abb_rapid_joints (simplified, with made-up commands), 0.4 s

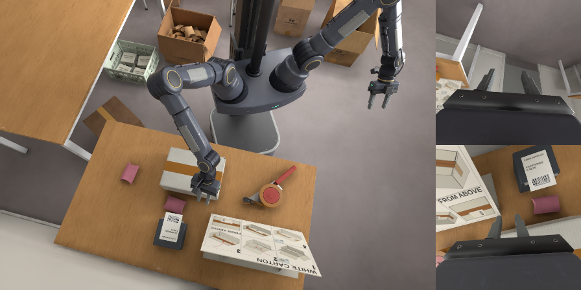R joints 42 37 35 101 90 -39 83, 557 -385 142, 47 -24 -85, -55 -83 -7, 28. L joints 93 16 27 114 -138 -33 64, 309 515 148, 59 -10 -80, 16 99 0, 58. Torso joints 505. Base. Camera 721 -351 1226, -34 7 -94, 22 98 -1
T_ROB_R: MoveAbsJ [41.5,37.1,34.7,101.2,89.9,-38.5,82.7], v10, fine, tool0;
T_ROB_R: g_MoveTo 28.0;
T_ROB_L: MoveAbsJ [92.9,15.7,27.4,114.0,-138.2,-33.3,64.3], v10, fine, tool0;
T_ROB_L: g_MoveTo 57.9;
Set_torso [504.6];
Set_base [0.0,0.0,0.0];

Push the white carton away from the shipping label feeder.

T_ROB_R: MoveAbsJ [43.3,42.1,31.4,93.8,93.2,-43.7,82.3], v200, fine, tool0;
